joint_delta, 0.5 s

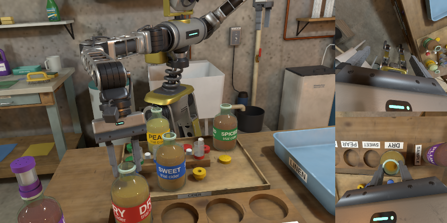R joints 91 92 -93 63 -91 71 6, 349 -718 195, 25 -17 -95, -58 -81 -1, 40. L joints 136 34 -104 98 -51 98 -118, 383 127 427, 0 0 -100, 0 -100 0, 110. Torso joints 471. Base. Camera 717 -1050 529, -55 74 -38, 82 57 -5

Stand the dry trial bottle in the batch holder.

R493503498508500490505486 L500502500502500500500500 B500500500
